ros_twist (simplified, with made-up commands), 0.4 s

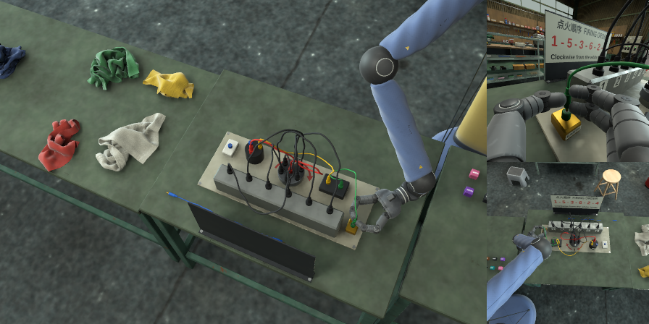R 901 -319 939, 85 -51 -13, -51 -86 4, 3, tips 0 -14 159, 15 11 160, -15 13 160. Base. Camera 1562 -165 2623, -34 -33 -88, -55 83 -9

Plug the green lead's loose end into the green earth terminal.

twist: {linear: {x: 0.009, y: -0.005, z: -0.010}, angular: {x: 0.00, y: 0.00, z: 0.00}}
gripper: {position: 0.000}
thumb: {thumb_x: 0.000, thumb_y: 0.000, thumb_z: 0.000}
index: {index_x: 0.000, index_y: 0.000, index_z: 0.000}
middle: {middle_x: 0.000, middle_y: 0.000, middle_z: 0.000}
cmd_vel: {linear: {x: 0.000, y: 0.000}, angular: {z: 0.000}}
